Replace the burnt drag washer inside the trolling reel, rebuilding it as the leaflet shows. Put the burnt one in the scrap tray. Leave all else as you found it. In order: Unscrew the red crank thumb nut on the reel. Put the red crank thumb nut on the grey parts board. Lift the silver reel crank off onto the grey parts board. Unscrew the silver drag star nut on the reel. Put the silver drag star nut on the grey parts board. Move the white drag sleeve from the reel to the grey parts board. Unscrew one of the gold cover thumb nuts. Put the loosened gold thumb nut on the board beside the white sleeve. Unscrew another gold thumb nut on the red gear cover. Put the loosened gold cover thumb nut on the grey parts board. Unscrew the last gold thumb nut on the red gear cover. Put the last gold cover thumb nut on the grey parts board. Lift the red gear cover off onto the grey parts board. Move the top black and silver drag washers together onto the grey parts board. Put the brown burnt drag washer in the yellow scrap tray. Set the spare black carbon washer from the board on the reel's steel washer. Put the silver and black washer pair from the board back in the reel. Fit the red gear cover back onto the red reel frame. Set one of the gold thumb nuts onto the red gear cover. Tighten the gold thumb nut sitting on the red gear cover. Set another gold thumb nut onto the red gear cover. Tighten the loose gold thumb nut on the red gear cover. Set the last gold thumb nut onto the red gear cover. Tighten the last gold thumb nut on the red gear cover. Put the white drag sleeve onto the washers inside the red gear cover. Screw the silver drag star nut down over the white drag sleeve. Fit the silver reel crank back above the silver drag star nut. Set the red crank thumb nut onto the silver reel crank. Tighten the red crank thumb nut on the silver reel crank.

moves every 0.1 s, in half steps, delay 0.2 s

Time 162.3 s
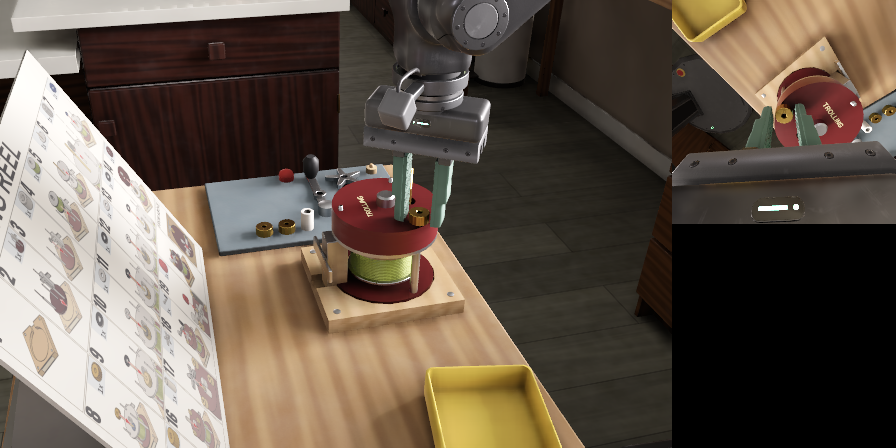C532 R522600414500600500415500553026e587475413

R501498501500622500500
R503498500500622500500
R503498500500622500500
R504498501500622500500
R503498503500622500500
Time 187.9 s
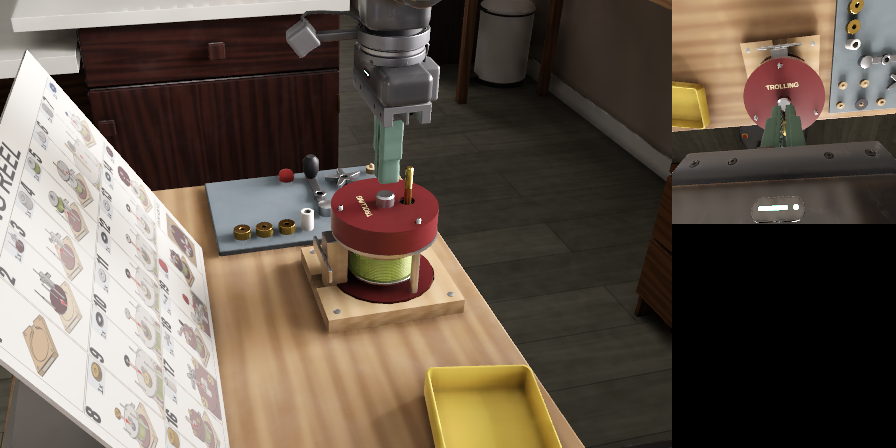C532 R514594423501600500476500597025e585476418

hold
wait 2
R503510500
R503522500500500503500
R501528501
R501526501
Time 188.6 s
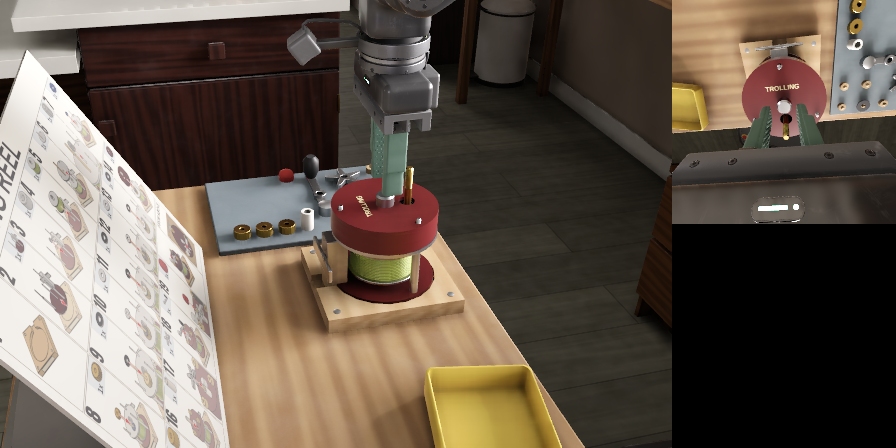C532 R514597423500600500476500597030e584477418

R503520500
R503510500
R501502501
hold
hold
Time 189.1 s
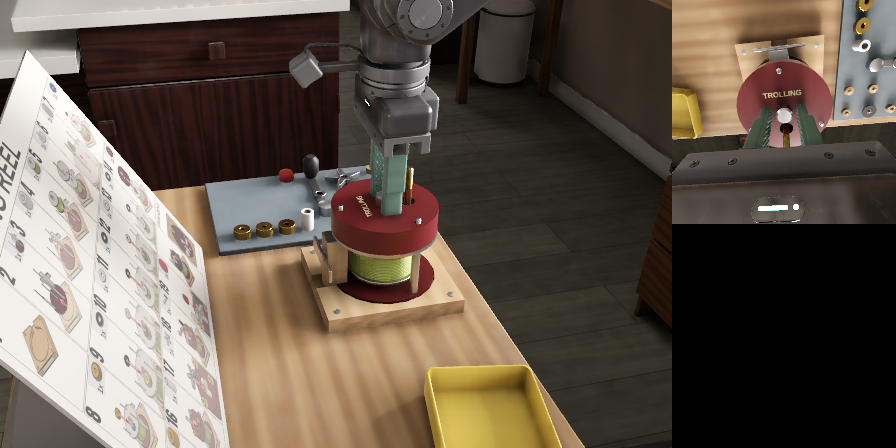C532 R514601423499600500476500597030e581478417

R501502501500500500470
hold
hold
hold
hold
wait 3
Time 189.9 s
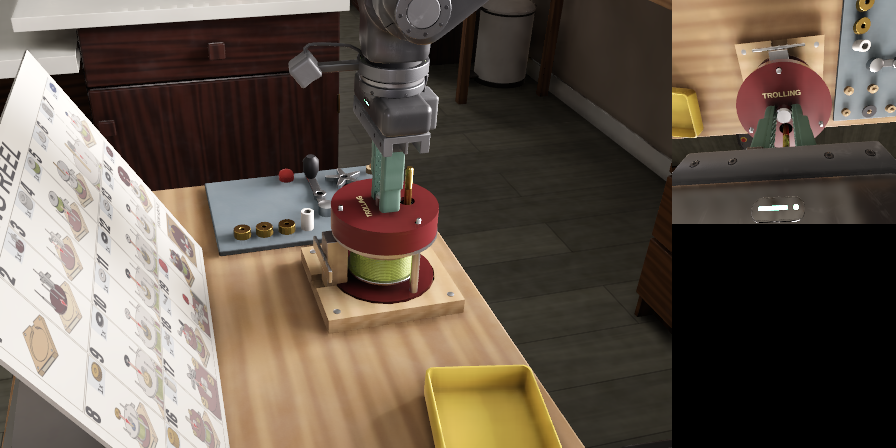C532 R514601423500600500476500597019e581479417

R503498500
R503490500
R501474501
R501458501
R503446500
R503436500
R501436501
R501446501
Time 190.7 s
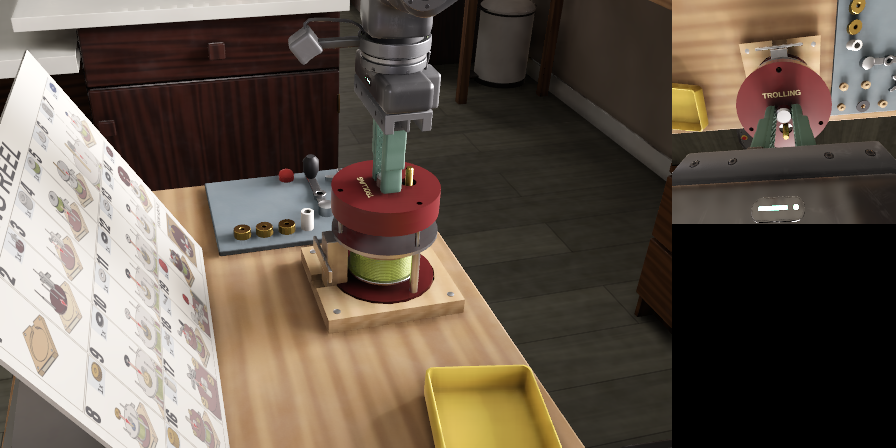C532 R514592423499600500476500597019e587474418

R501464501
hold
hold
hold
hold
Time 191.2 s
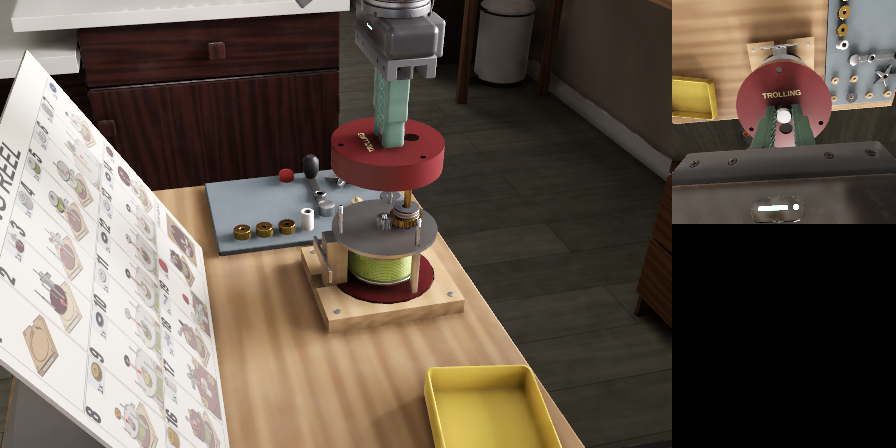C532 R514582423499600500476500597019e591472419

R503496500
R499494504
R481484524
R460476547
R437480570
R421488585
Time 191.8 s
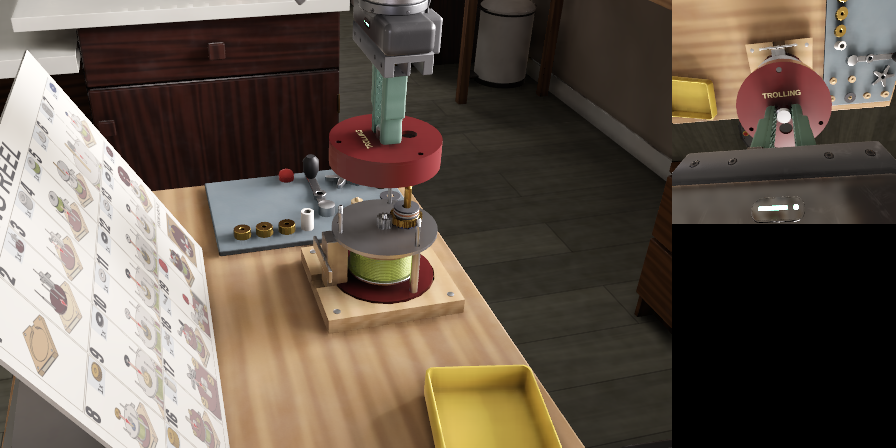C532 R511580427499600500476500597019e589473421

R413496594
R414502595
R418522591501502501500
R424546585
R437576570
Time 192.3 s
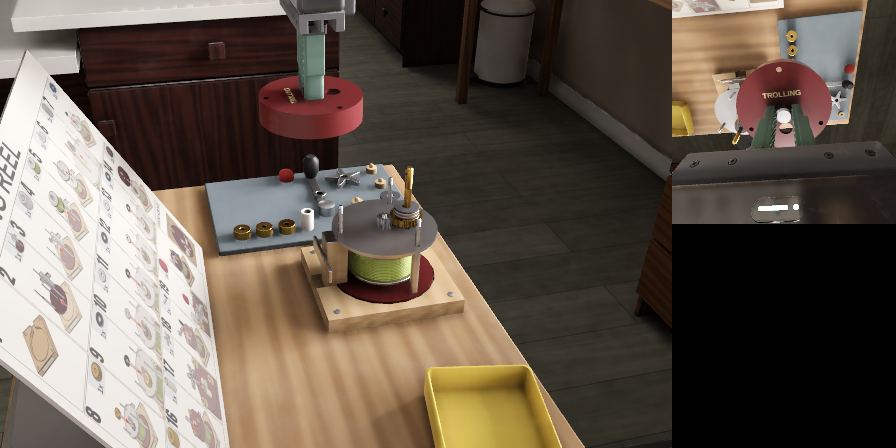C532 R489579450500600500476500597019e571487431

R451598555
R468614536
R480620522
R492604509
R497580503
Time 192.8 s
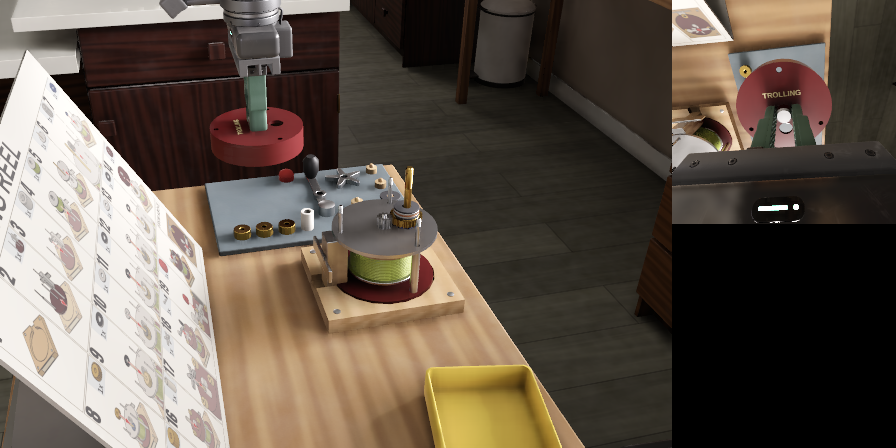C532 R475603465500600500477500597019e554508439

R501546499
R503520500
R503504500
hold
hold
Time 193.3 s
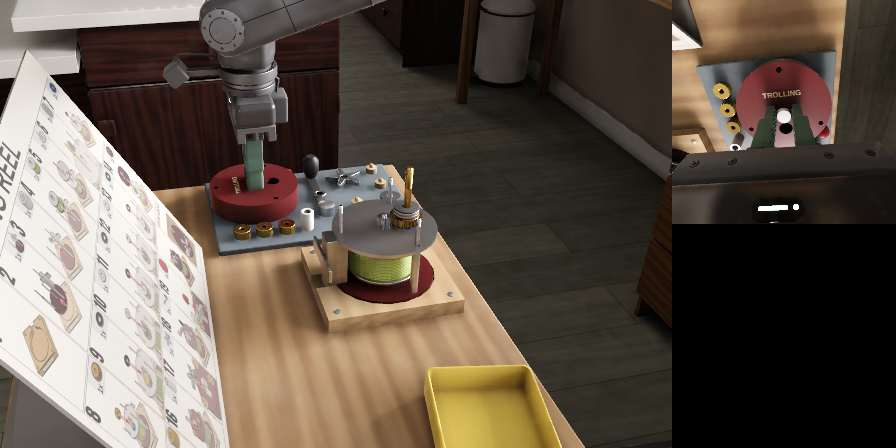C532 R474619466500600500477500597019e551514439

R501498499500502500500
hold
hold
hold
hold
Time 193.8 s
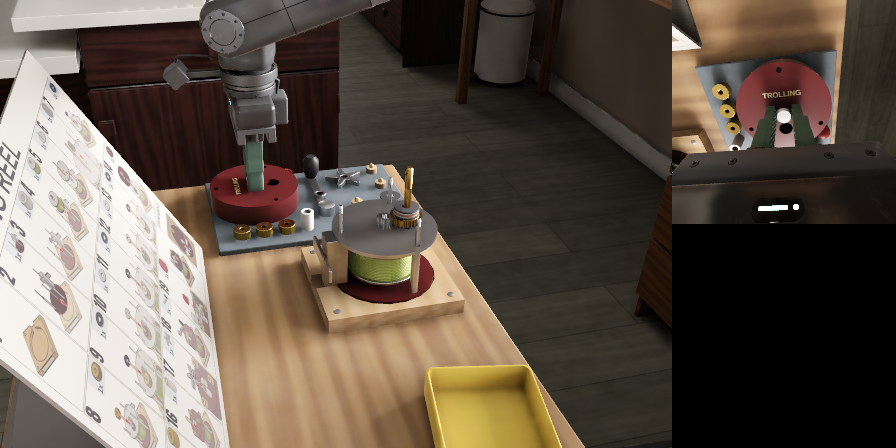C532 R474619466500600500477500597019e550514439

R503498500500500500515
hold
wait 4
R500488500
R500472500
R505442497
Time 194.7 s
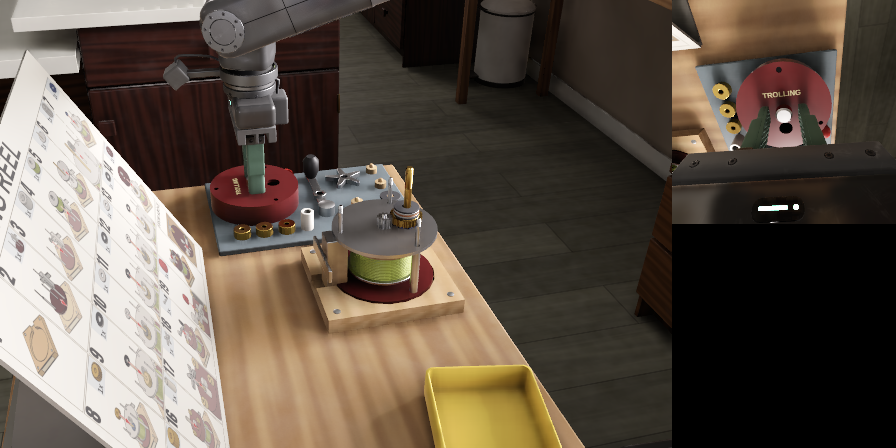C532 R474618466500600500477500597034e551514439

R512408492500498500500
R525390482
R541390464
R559408446
R577432432500498500500
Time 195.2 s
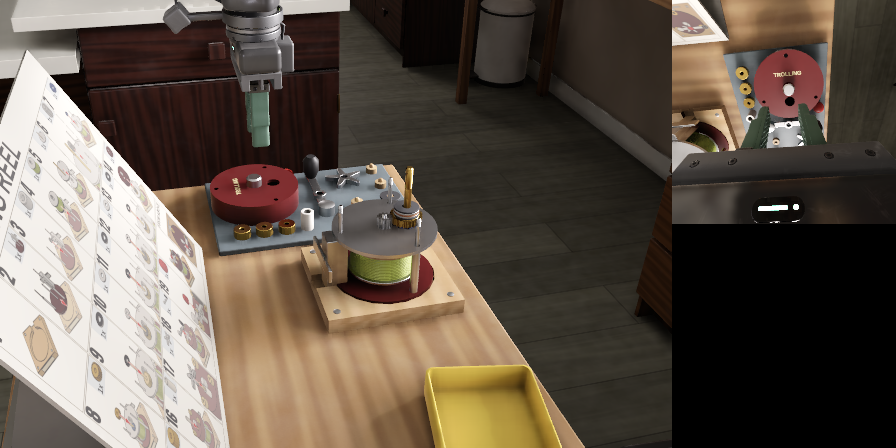C532 R478596462499600500477500597034e560499436

R588458423
R596478417
R597492415
R597500415499498499500
R593508417
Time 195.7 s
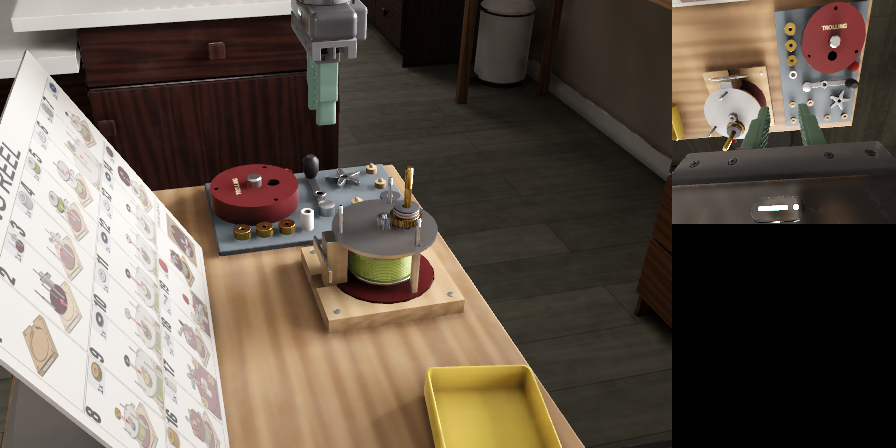C532 R502585441499600500476499597034e580479426

R589520422
R568540443
R534560474
R508558494
R499530501
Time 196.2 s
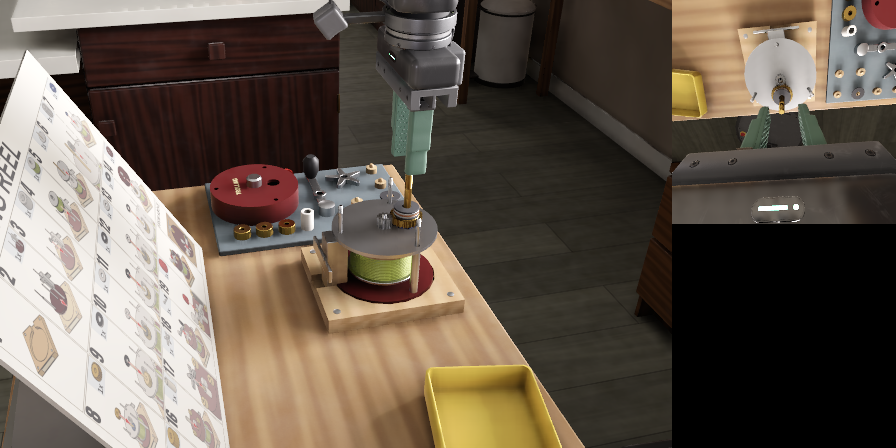C532 R520592425499600500475500597034e591472419

R501504501500498500500
hold
hold
R501516501
R500530503
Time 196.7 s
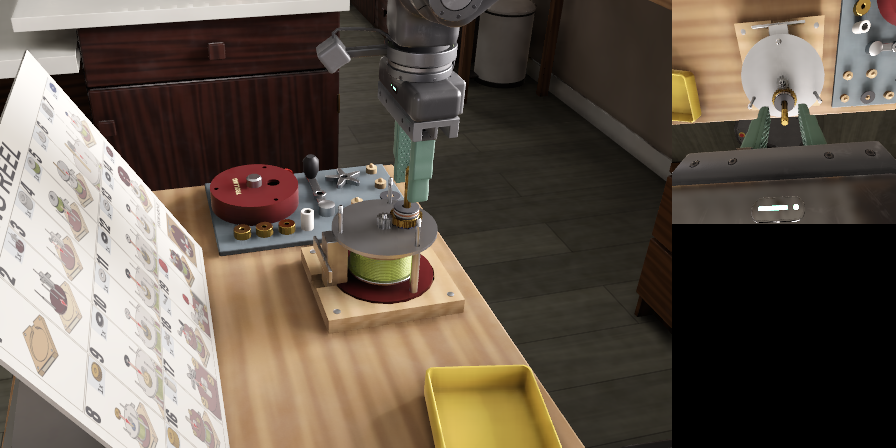C532 R521598425500600500474500597034e587474418

R501528501
R501514501
R503506500
hold
hold
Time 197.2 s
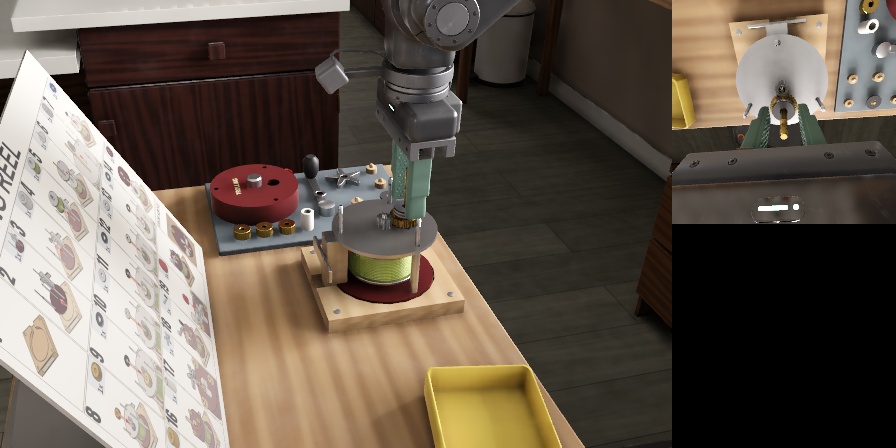C532 R520603425500600500474500597034e583477418

hold
R501500501500500500490
hold
hold
hold
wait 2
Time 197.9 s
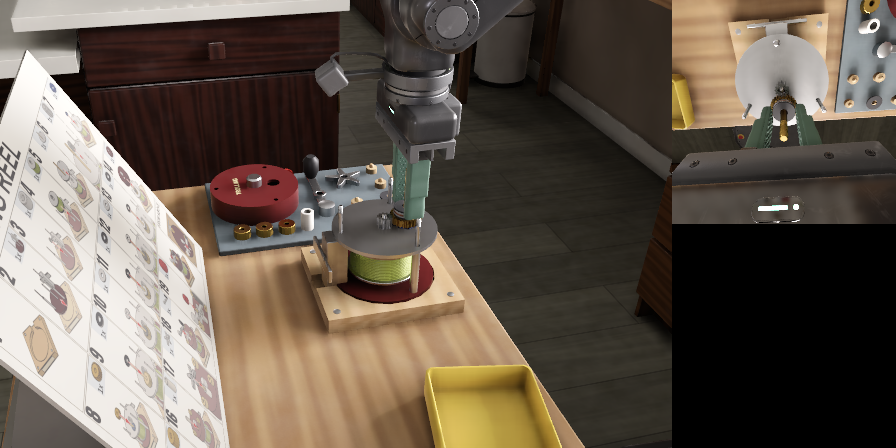C532 R520603425500600500474500597027e583477418

R503498500500500500495
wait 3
R501496501
R501492501
R501484501
R503480500
R503484500
hold
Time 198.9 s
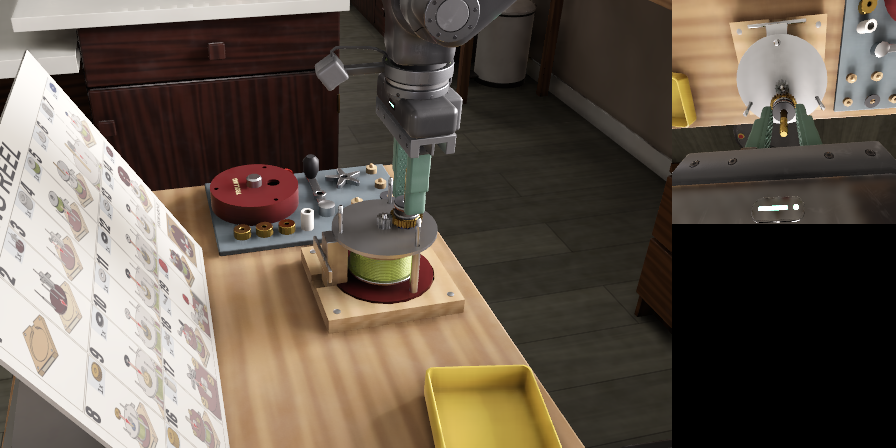C532 R520601425500600500474500597027e585476418

hold
hold
hold
R501508501
R501518501
R501516501
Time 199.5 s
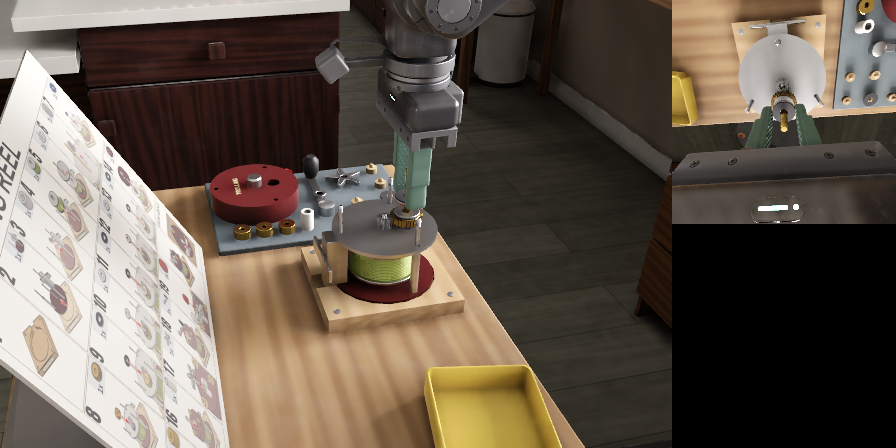C532 R520601425500600500474500597027e585476418

R503508500
R503502500
hold
hold
R503498500500500500510
R503498500500500500506
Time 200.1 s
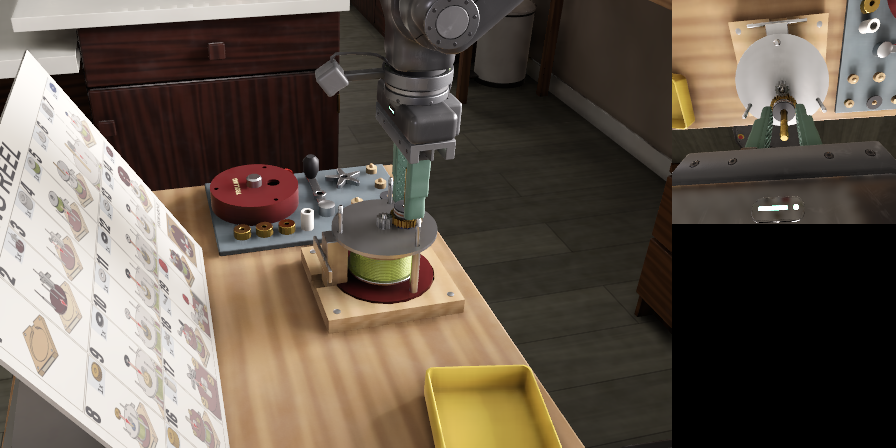C532 R520603425500600500474500597027e583477418

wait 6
R501498501
hold
hold
hold
hold
hold
R501500501
hold
hold
hold
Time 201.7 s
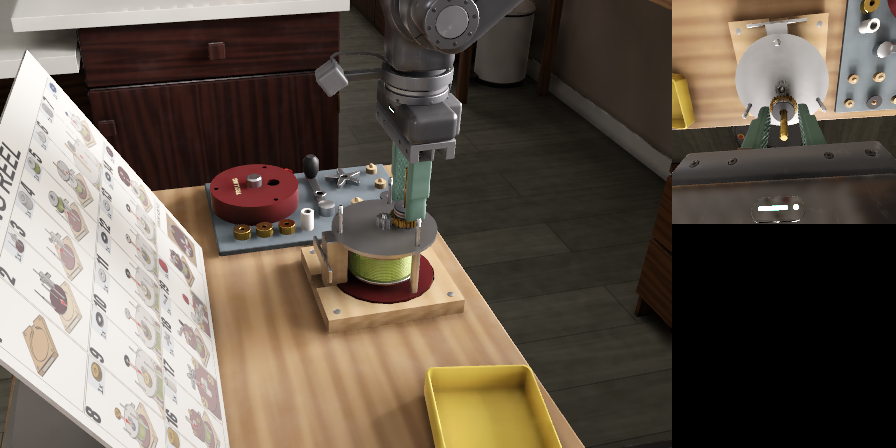C532 R520604425500600500474500597033e583477418

R503498500499500501490
hold
hold
hold
hold
hold
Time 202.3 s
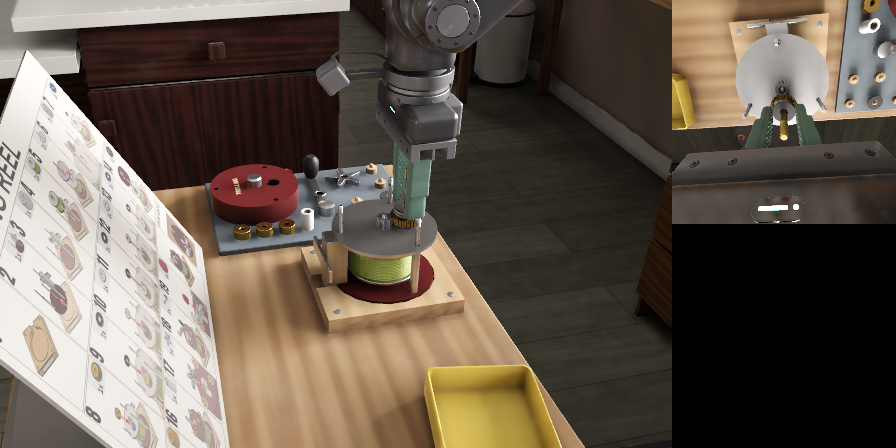C532 R520603425500600500474500597027e583477418

R500500500500500500495
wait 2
R503500500
hold
R503498500
R503494500
R503488500
R501480501
R501482501
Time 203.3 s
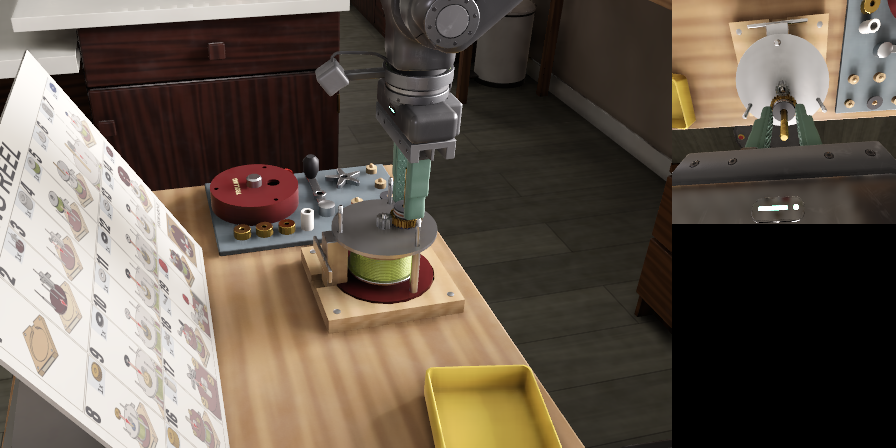C532 R520603425500600500474500597027e584477418

R501490501
hold
hold
hold
R503508500
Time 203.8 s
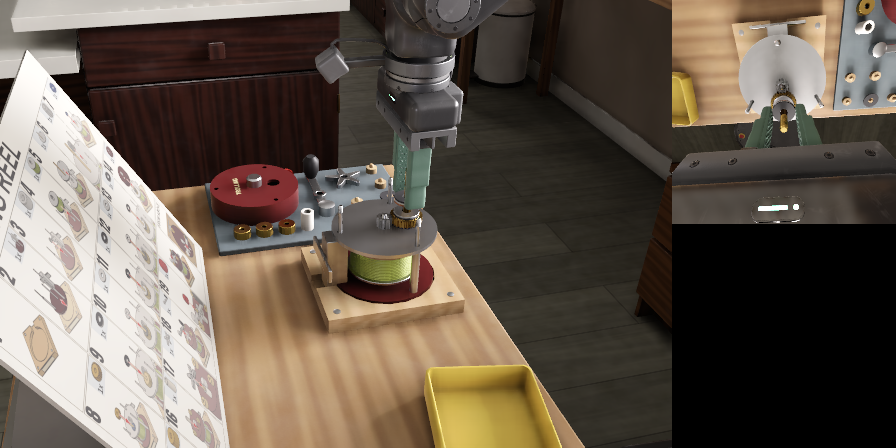C532 R520600425500600500474500597027e585476418

R503516500
R501514501
R501508501
hold
R503500500
hold
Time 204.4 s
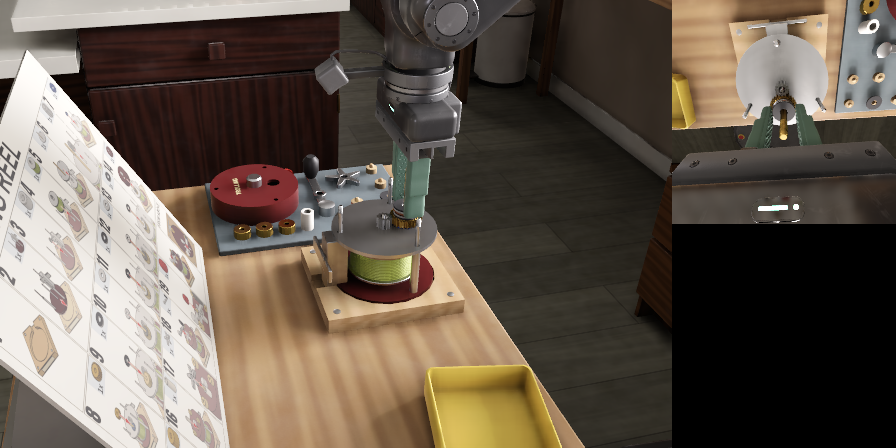C532 R520603425500600500474500597027e583477418

hold
R501498501500500500510
R501498501500500500506
hold
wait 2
R503498500
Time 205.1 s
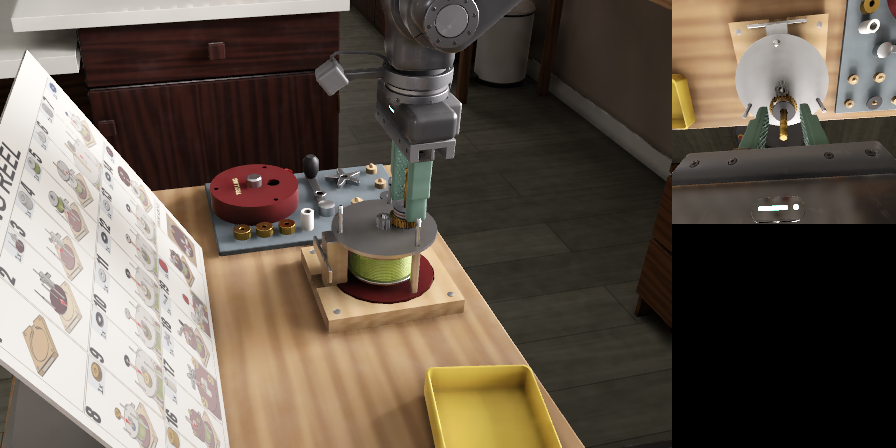C532 R520603425500600500474500597033e583477418

hold
hold
hold
R501500501
hold
hold
hold
R503500500500500500490
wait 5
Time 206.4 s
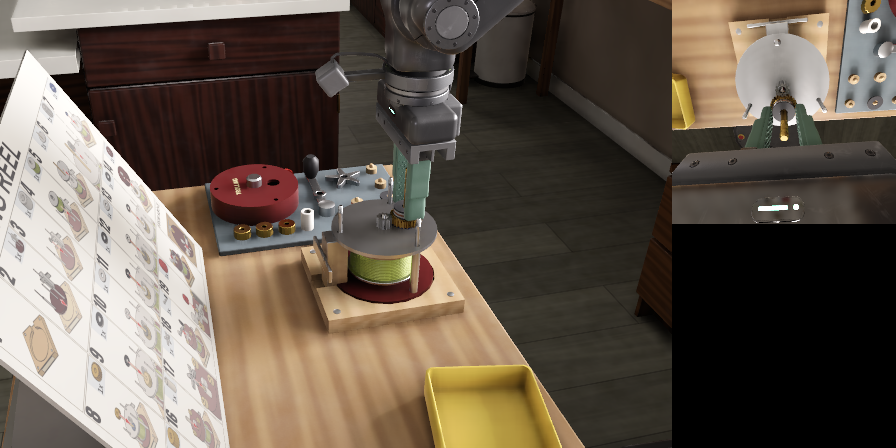C532 R520604425500600500474500597027e583477418

R501498501500500500495
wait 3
R503496500
R503492500
R503484500
R501478501
R501484501
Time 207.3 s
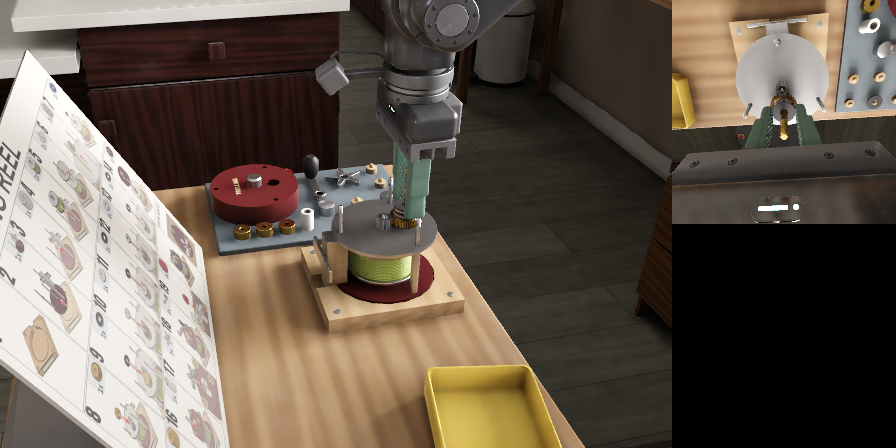C532 R520603425500600500474500597027e584477418

hold
hold
hold
hold
R503474500
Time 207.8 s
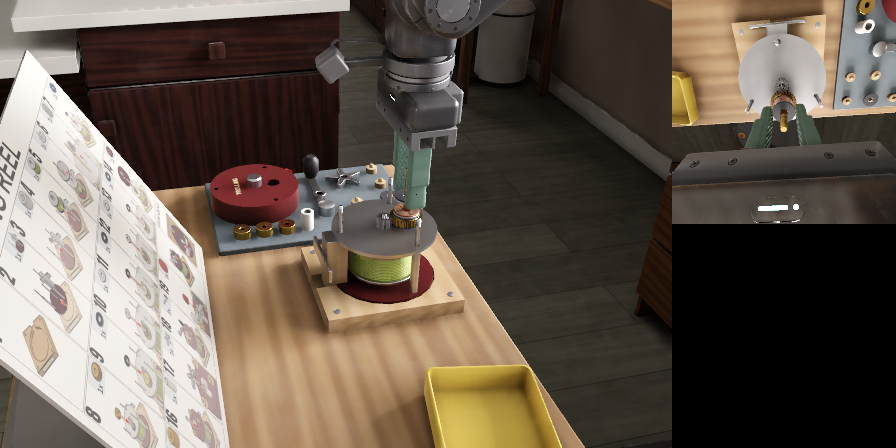C532 R520600425500600500474500597027e585476418

R500448500
R501430501
R502430507
R491442540
R477460576
R469480604
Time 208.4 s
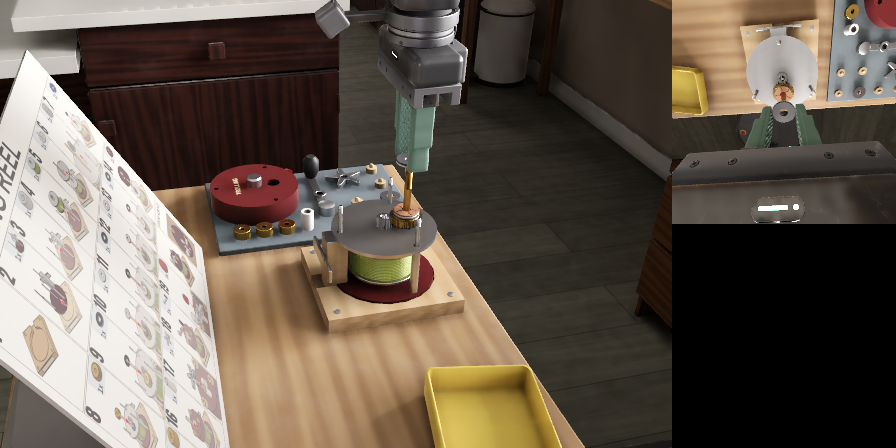C532 R520586426500600500474500597027e593471421

R468498614
R469526609
R471556598
R478586575
R487606550
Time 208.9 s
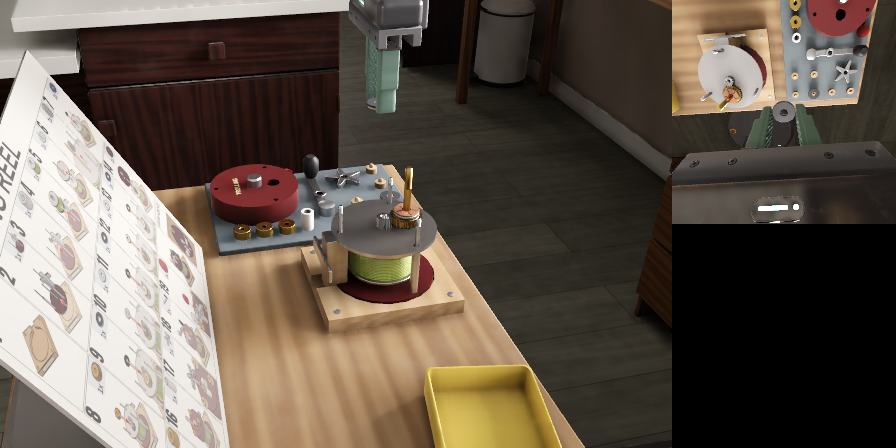C532 R511586453500600499474501597027e583477433

R493616529
R498616517
R499594507
R501564501
R503532500
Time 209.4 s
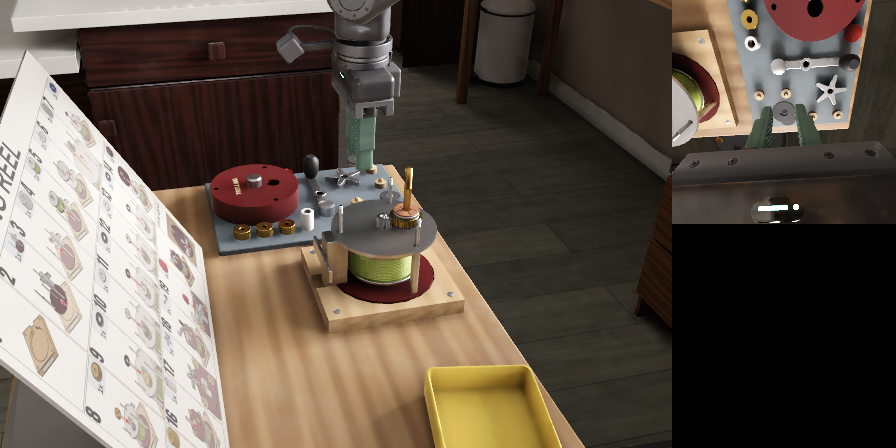C532 R508615464500600500474500597027e567491439

hold
hold
R501498499
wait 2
R501498499
hold
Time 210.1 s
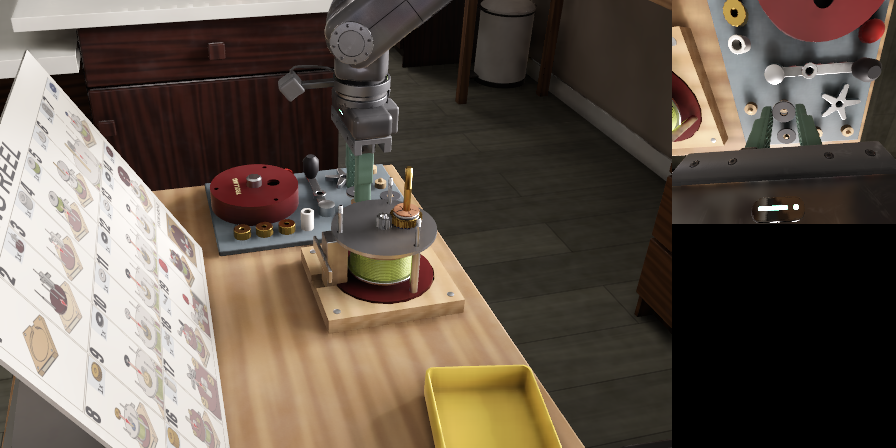C532 R508621464500600500474500597027e565494439

R501498499
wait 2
R503504500
R504508501
R503512503
R501512501
hold
